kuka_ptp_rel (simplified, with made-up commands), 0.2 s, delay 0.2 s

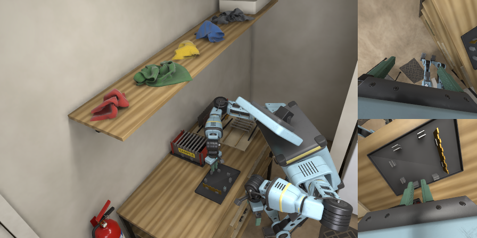R joints 127 33 -108 108 -85 76 -55, 467 -131 924, 1 1 -100, 78 62 1, 20. L joints 8 122 32 127 121 -81 48, 365 317 1085, 0 0 -100, 0 -100 0, 110. Torso joints 421. Base. Camera 643 1025 2275, 0 -79 -62, -98 11 -14

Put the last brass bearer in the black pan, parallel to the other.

R: PTP_REL {A1 1.81, A2 8.70, A3 -0.27, A4 5.09, A5 -0.28, A6 2.06, A7 2.46}
L: PTP_REL {A1 0.06, A2 -0.11, A3 -0.04, A4 -0.08, A5 -0.03, A6 -0.09, A7 -0.12}
